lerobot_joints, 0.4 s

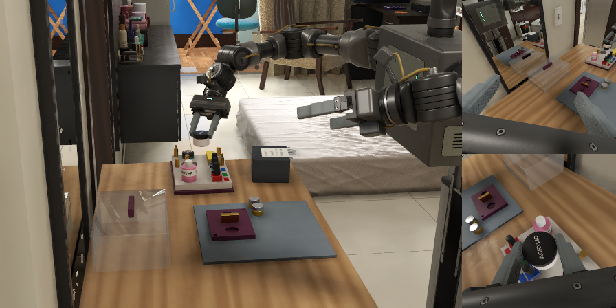R joints 78 67 -86 95 -38 22 -116, 586 -336 986, 37 70 -61, 88 -47 0, 46. L joints 19 72 34 126 -70 17 -106, 460 395 1245, 71 -62 -32, -70 -61 -38, 110. Torso joints 745. Base. Camera 801 1455 1577, -16 -93 -34, -99 16 1
{"right_j1.pos": 78.2, "right_j2.pos": 66.6, "right_j3.pos": -86.1, "right_j4.pos": 95.3, "right_j5.pos": -38.1, "right_j6.pos": 22.4, "right_j7.pos": -116.0, "right_grip.pos": 42, "left_j1.pos": 18.5, "left_j2.pos": 71.9, "left_j3.pos": 33.7, "left_j4.pos": 126.2, "left_j5.pos": -70.2, "left_j6.pos": 17.1, "left_j7.pos": -105.8, "left_grip.pos": 100, "t1.pos": 745.2, "forward.pos": 0.0, "left.pos": 0.0, "turn_left.pos": 0.0}

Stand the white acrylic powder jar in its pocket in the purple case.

{"right_j1.pos": 73.5, "right_j2.pos": 63.6, "right_j3.pos": -88.7, "right_j4.pos": 81.1, "right_j5.pos": -33.5, "right_j6.pos": 27.6, "right_j7.pos": -122.2, "right_grip.pos": 37, "left_j1.pos": 18.5, "left_j2.pos": 71.9, "left_j3.pos": 33.9, "left_j4.pos": 126.2, "left_j5.pos": -70.3, "left_j6.pos": 17.2, "left_j7.pos": -105.8, "left_grip.pos": 100, "t1.pos": 744.2, "forward.pos": 0.1, "left.pos": 0.0, "turn_left.pos": 0.0}
